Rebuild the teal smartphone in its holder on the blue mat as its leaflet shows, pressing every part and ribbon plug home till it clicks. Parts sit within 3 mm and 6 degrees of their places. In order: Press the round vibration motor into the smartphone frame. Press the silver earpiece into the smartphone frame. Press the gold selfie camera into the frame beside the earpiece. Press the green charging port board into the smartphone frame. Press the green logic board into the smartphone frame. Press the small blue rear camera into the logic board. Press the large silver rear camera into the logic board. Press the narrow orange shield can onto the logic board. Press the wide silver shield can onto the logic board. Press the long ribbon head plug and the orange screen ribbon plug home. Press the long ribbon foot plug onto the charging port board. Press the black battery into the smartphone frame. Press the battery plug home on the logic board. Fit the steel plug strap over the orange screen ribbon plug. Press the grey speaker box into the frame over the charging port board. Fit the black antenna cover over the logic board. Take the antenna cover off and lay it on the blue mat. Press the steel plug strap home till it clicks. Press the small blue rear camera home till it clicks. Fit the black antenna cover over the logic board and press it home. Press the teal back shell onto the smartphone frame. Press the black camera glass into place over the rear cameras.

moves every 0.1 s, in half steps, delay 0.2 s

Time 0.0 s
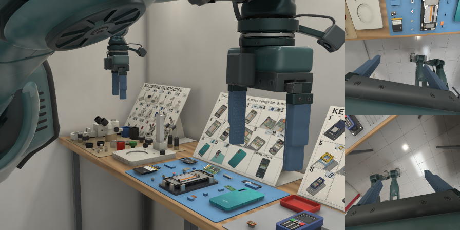C510 R528530355500600500533500405110e486487292 L458533528500600500534500406110e383488524

hold
B500501500
B502503502
B504507504
B505511505
B506515506
B508517508
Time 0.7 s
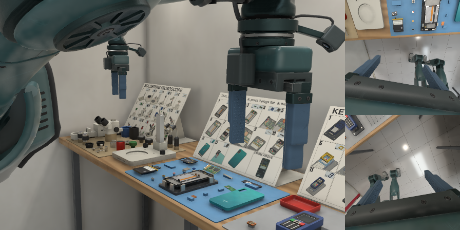C510 R529530358500600500533500406110e488487296 L457533531500600500535500406110e382488527

B510520510
B511523511
B512527512
B513529513
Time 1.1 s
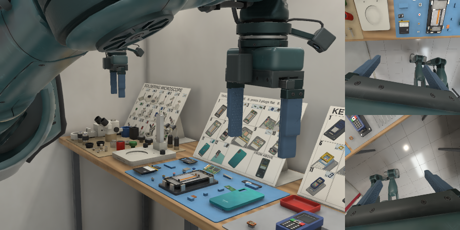C510 R530530368500600500535500406110e490487304 L455533539500600500537500407110e380488534

B514531514
B515533516
B516535516
B516536517
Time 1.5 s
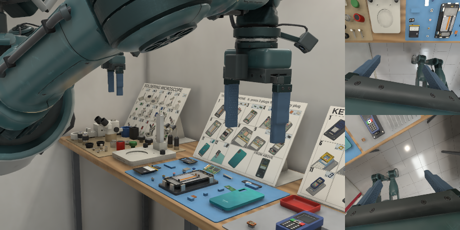C510 R532530387500600500539500408110e495487322 L450533555500600500540500408110e376488546

B516536517
B517538518
B518538518
B518538518
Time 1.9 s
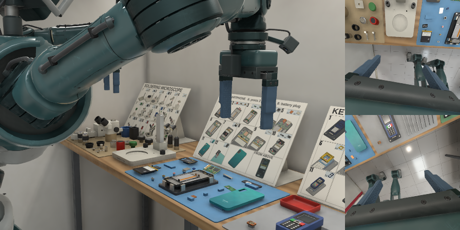C510 R534530411500600500544500410110e500487344 L443533574500600500545500411110e369488562

B517538518
B517538517
B516537517
B516536517
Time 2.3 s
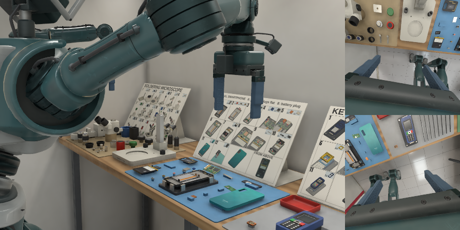C510 R534530440500600500549500413110e505487374 L433533597500600500551500414110e359488582

B515534516
B515531515
B514529514
B513528513
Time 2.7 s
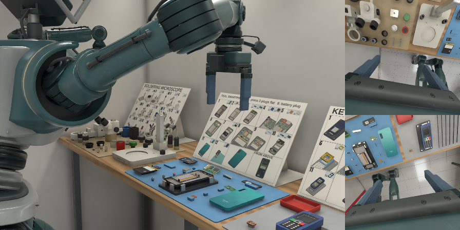C510 R533530464500600500554500416110e507487395 L424533616500600500555500416110e351488596

B511526511
B510522510
B509519509
B508516508
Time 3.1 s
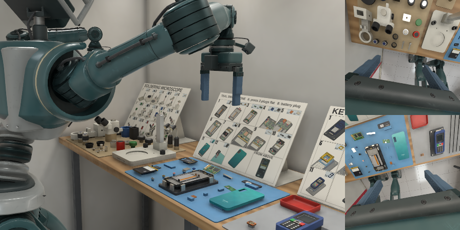C510 R531530482500600500557500418110e508487412 L416533629500600500558500419110e345488607

B506513506
B504509504
B502505503
B501502501
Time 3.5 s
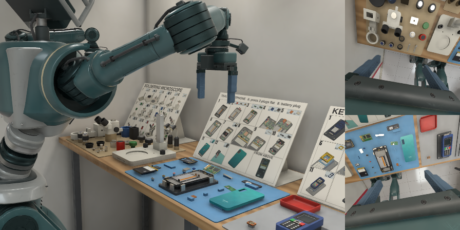C510 R530530492500600500559500419110e509487420 L412533637500600500560500420110e341488612

hold
hold
hold
R491524514500500500460
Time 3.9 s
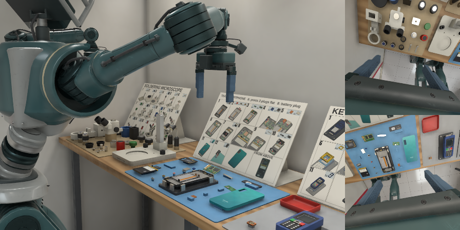C510 R530530493500600500559500419110e509487421 L411533638500600500560500420110e341488612

R483550531500500500460
R474568545500500500460
R467580558500500500460
R460594569500500500460e528498561
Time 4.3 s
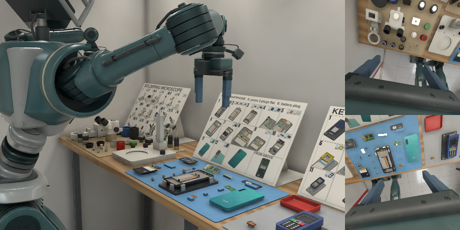C510 R527537497500600500559500419091e511488425 L411533638500600500560500420110e341488612

R455600576502500500460e528496578
R452602582502500500460e529502592
R453604584502500500460
R454604582502502500468
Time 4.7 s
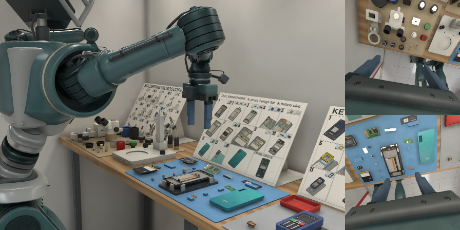C510 R518559513500600499559500419055e517487442 L411533638500600500560500420110e341488612

R456600579
R460594573
R464584564e500536594
R471570551
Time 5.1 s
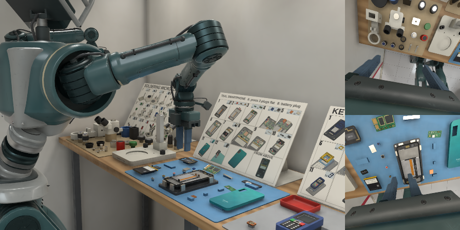C510 R508581530500600499558500419020e521495466 L411533638500600500560500420110e341488612

R482552537
R492536519
R497522505
R500510500
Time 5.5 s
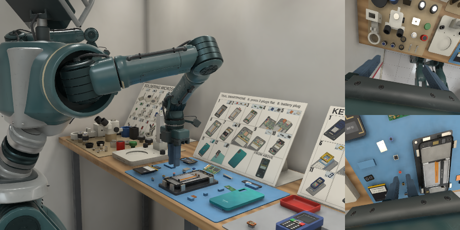C510 R502596540500600500558500419019e520502478 L411533638500600500560500420110e341488612

R500504500
hold
hold
R500506500
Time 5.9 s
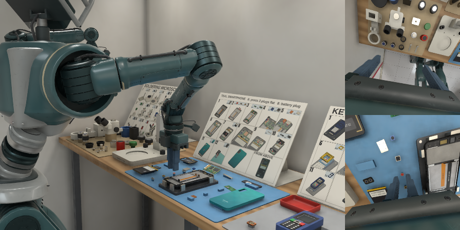C510 R502598540500600500558500419019e520503479 L411533638500600500560500420110e341488612

R500512498
R500516498498500500500
R500514500
R500512500
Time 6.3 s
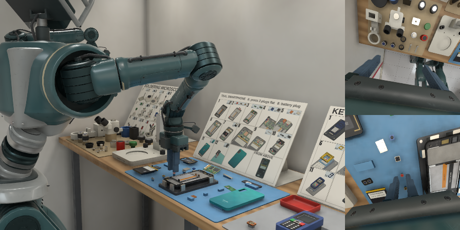C510 R502600540500600500558500419019e520504479 L411533638500600500560500420110e341488612

R500510500
hold
hold
R500500500500500500489
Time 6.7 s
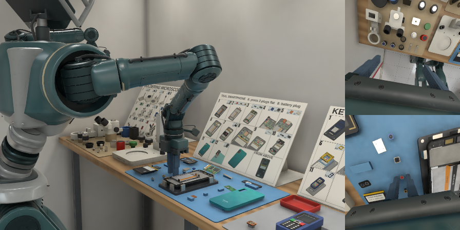C510 R502602540500600499558499419019e520505480 L411533638500600500560500420110e341488612

hold
hold
hold
hold
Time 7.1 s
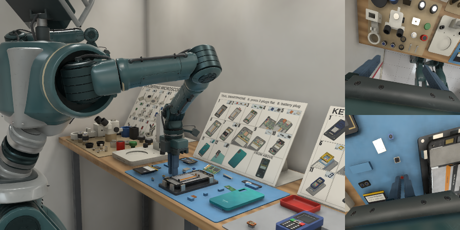C510 R502602540500600499558499419009e520505480 L411533638500600500560500420110e341488612

hold
R498484491
R495466476
R485460446
R479462420e512482417
R479470409e511494404
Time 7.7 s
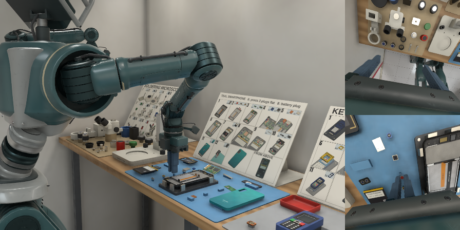C510 R501597536500600500558500419009e521501474 L411533638500600500560500420110e341488612

R480482414502500500500e507512403
R485494437e504518427
R492506463
R495514485
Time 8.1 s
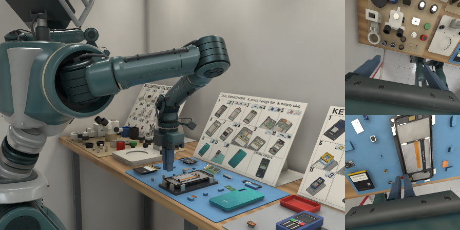C510 R497592519500600500558500419009e523501457 L411533638500600500560500420110e341488612

R499516496498500500500
R500514500
R500510502
R500506500
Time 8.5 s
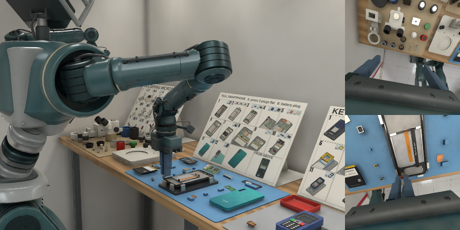C510 R496595514500600500558500419009e523504453 L411533638500600500560500420110e341488612

hold
hold
hold
R500502500
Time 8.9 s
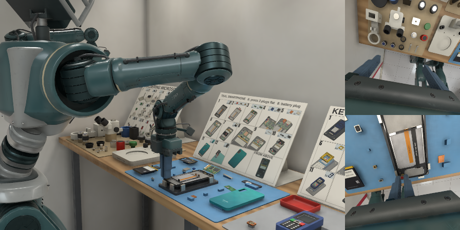C510 R496596514500600500558500419009e523504454 L411533638500600500560500420110e341488612

R500504498
R500506498
R500506500500500500506
R502504500
hold
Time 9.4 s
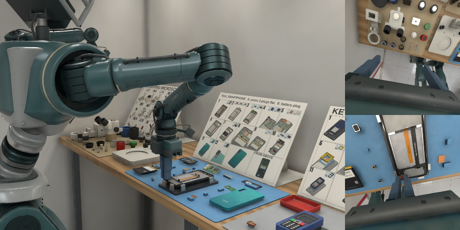C510 R496597514500600500558500419015e523505454 L411533638500600500560500420110e341488612

R500496500
R500490500
hold
R500496500500500500485
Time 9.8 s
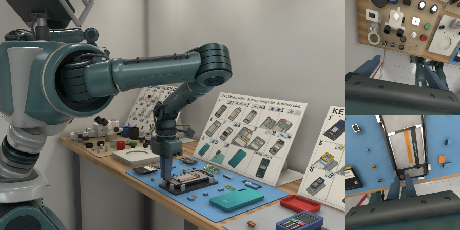C510 R496596514500600500558500419015e523505454 L411533638500600500560500420110e341488612

R502498500
R502500502
R500504502
R500508500
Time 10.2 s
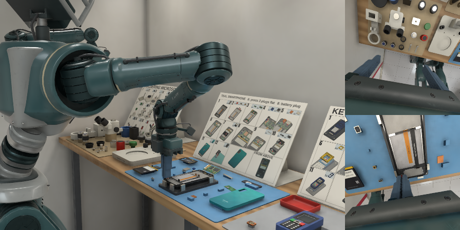C510 R496596514500600500558500419000e523504453 L411533638500600500560500420110e341488612

R500512500
R500516500e502518498
R500522500e503528497
R502528498e503528497
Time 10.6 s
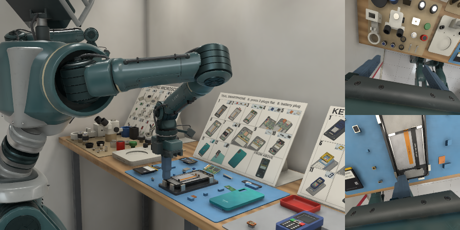C510 R496597514500600500558500419000e523505454 L411533638500600500560500420110e341488612

R502530498e502524502
hold
hold
hold
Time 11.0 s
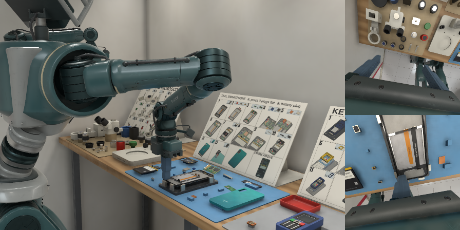C510 R496597514501600500559500419000e524508452 L411533637500600500560500420110e341488612

R502508498
R500488500
R494472509
R484464519500500500521
R473482529500500500500
